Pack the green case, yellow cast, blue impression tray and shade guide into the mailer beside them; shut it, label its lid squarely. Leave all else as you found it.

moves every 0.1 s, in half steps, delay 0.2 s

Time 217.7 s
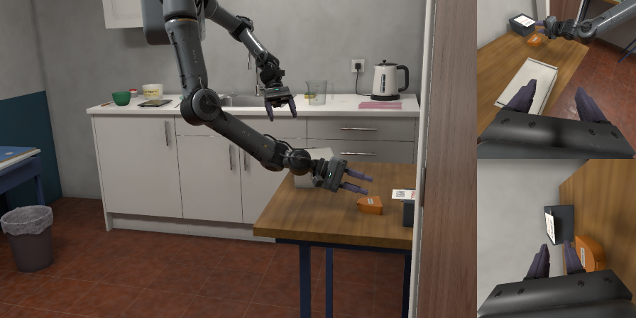C516 R592624578590529468470595501030e470560584 L537590679515563424401507486076e501510794

R506502495
hold
R498502501500500500500
hold
R504500498
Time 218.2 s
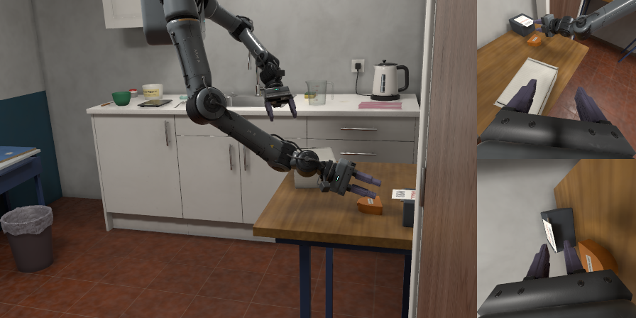C516 R596625574589531468471595511030e474559584 L537590679515563424401507486076e501510794

R521500492
R537502485
R546500484
R542502485
R536500486
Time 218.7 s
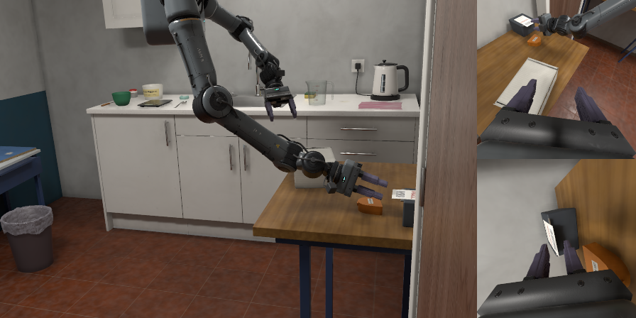C516 R601626572590531468471595511030e478559585 L537589679515563424401507486076e501510794

R529496490
R517496494
hold
hold
R498500501500500500470
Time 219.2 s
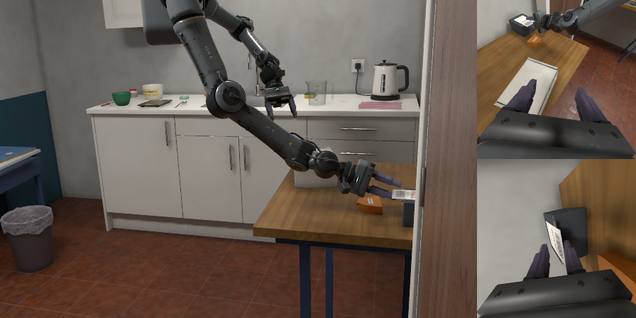C516 R609625569590531468471595511030e488556588 L537589679515563424401507486076e501510794

R500500500
hold
hold
hold
hold
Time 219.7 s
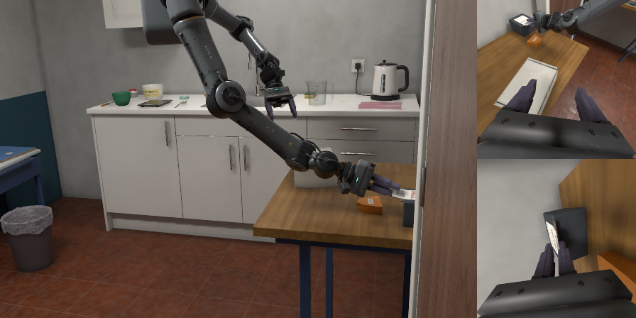C516 R609625570590531468471595511006e488556588 L537589679515563424401507486076e501510794

hold
hold
R500478500
R500454500
R498444501
R498442501500498500500
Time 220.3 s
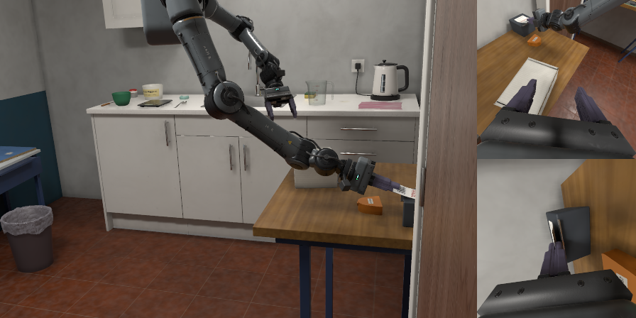C516 R609622569590531468471595511000e487556586 L537589679515563424401507486076e501510794

R496438511500492500500
R490440525500484500500
R482458545500476500500
R477474561500468500500
R475482569502462499500
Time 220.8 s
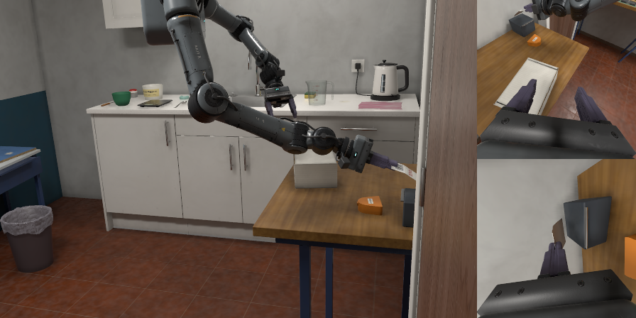C516 R607606573592532476469595508000e476556575 L537589679515563424401507486076e501510794

R474482567501462497500
R473482565499462498500
R472484568500462500500
R473482565500464500500
R471482566500464500500
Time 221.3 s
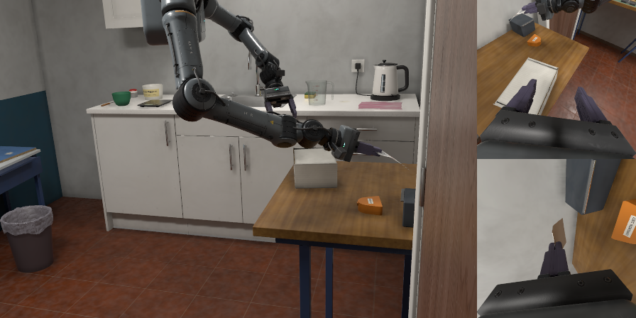C516 R600601592595531508469595497000e468551563 L537589679515563424401507486076e501510794

R469482567500462500500
R470484565500462500500
R471484566502462499500
R470486565502462499500
R468490566500462500500
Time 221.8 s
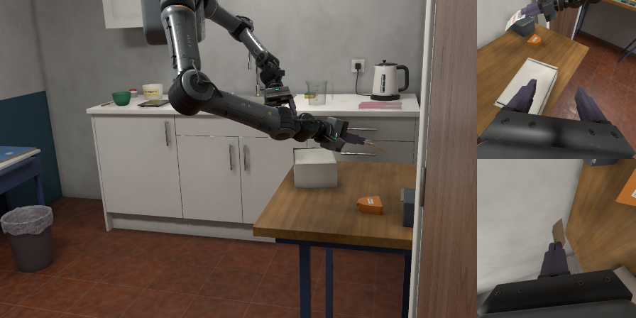C516 R591596610586531540472595487000e467545554 L537589679515563424401507486076e501510794

R469492563500464500500
R467496564500464500500
R467498564500462500500
R467502564500462500500
R466504565500462500500
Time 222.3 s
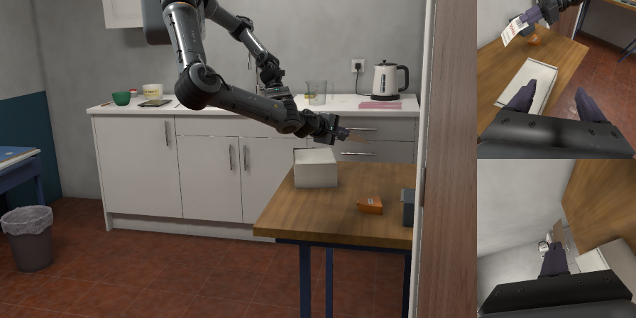C516 R582594628567531567478595478000e472541550 L537590679515563424401507486076e501510794

R464510566500462500500
R465514563501464502500
R464516561501464502500
R464518561500462500500
R466518560500462500500
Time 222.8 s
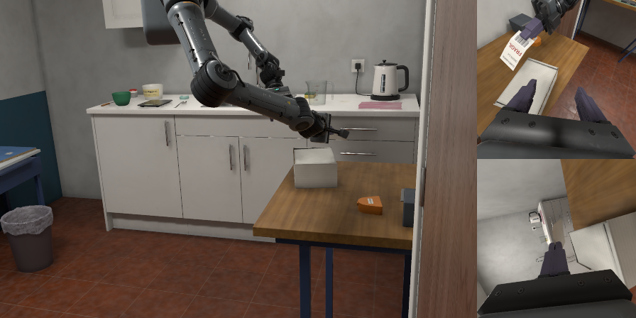C516 R572596646540531586486595472000e482540553 L537590679515563424401507486076e501510794

R466516557500466500500
R470516547498470501500
R475514535498476501500
R489506519
R496502506500496500500
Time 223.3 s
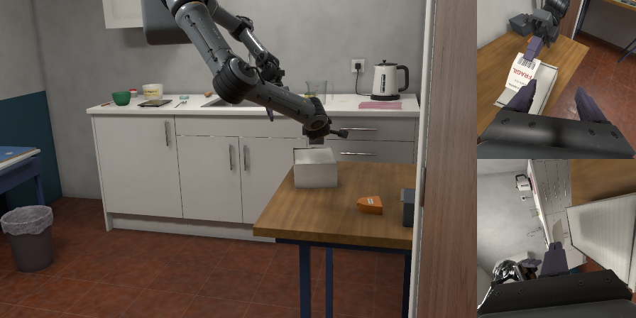C516 R563601660511531594496595469000e496540561 L537590679515563424401507486076e501510794

hold
hold
R500520500
R498538501
R499540503
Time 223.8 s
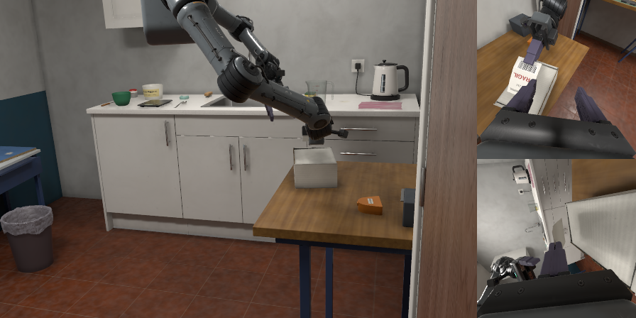C516 R562602662508531595497595469000e499540563 L537589679515563424401507486076e501510794

R502532499
R500528491
R498526487
R500526487
R500526487
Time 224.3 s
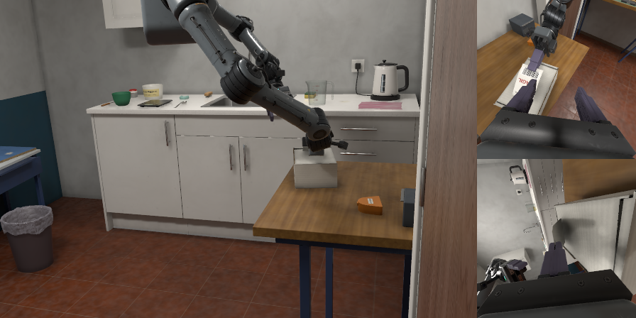C516 R562612661508531595497595469000e501542568 L537589679515563424401507486076e501510794

R499524489
R499522494500500500513
R500514496
hold
hold
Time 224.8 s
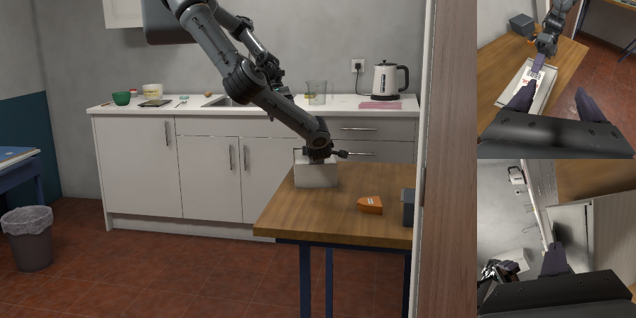C516 R562618658508531595497595469000e502542571 L537589679515563424401507486076e501510794

hold
hold
hold
hold
hold
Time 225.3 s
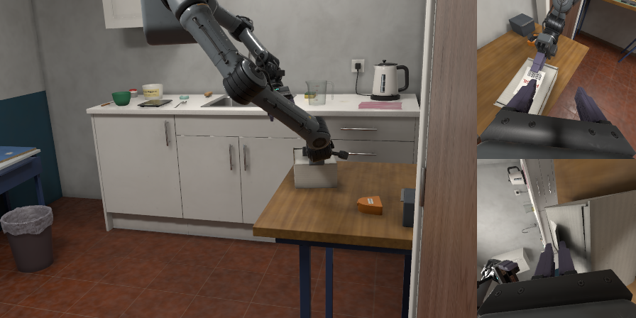C516 R562618658508531595497595469014e502542572 L537589679515563424401507486076e501510794

R499496489
R498492479
R496488471
R496486471
R497484472
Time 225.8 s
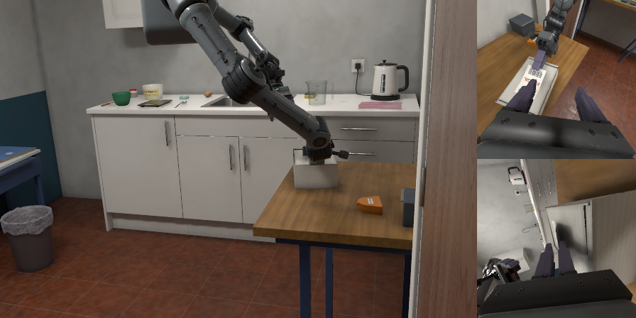C516 R562617655508531595497595469014e502542570 L537589679515563424401507486076e501510795

R498482474
R500488482
R499496494
hold
hold
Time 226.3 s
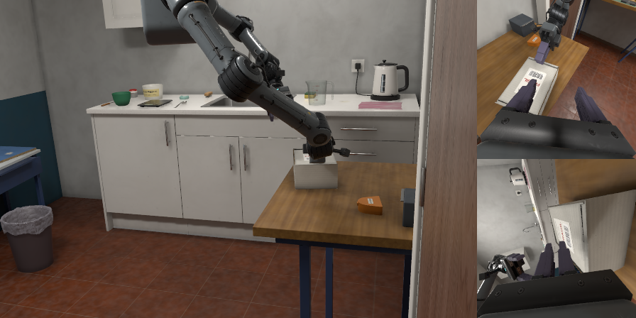C516 R561614649508531595497595469014e499539563 L537589679515563424401507486076e501510794

R502502504493500499500
R501502511485500501500
R502500517477500503500
R503500519472500503500
R504502521471500501500
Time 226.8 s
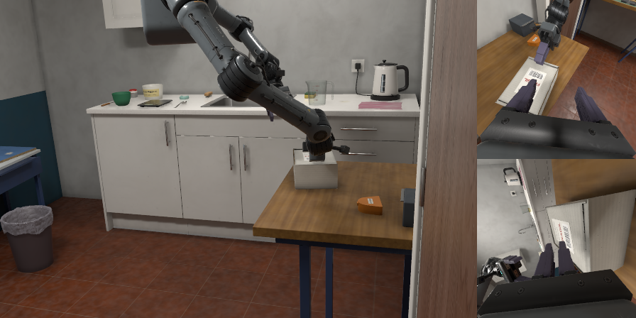C516 R561614650507538592496592462014e499539562 L537589679515563424401507486076e501510794

R502508521474498502500
R500518527483498502500
R504526529491500500500
R499530521
R500526509
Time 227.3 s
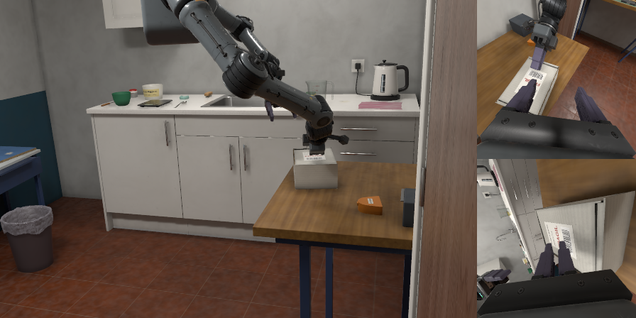C516 R562617657506557582495582443014e502537563 L537589679515563424401507486076e501510794

R500516500
R500504500
R500492504
R502482513
R503484537
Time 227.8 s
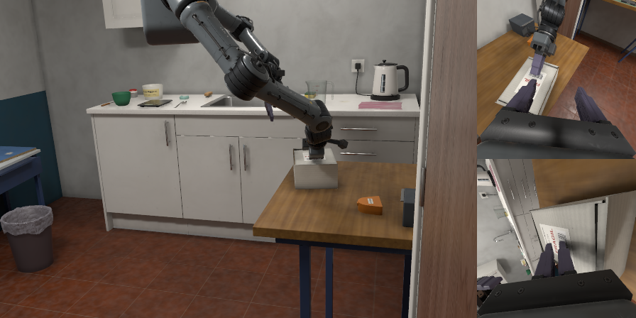C516 R562620659506558581496582443013e504539568 L537590679515563424401507486076e501510794

R505498554
R502512544
R502520517
R501514502
R501502502
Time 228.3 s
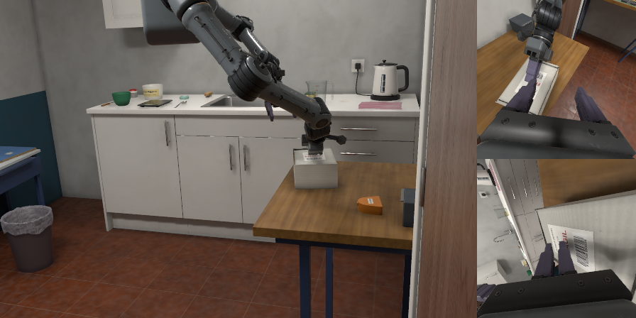C516 R562620668506558581495582443014e506541572 L537589679515563424401507486076e501510794

R500492504
R502482513
R505486536
R505496554
R502510544
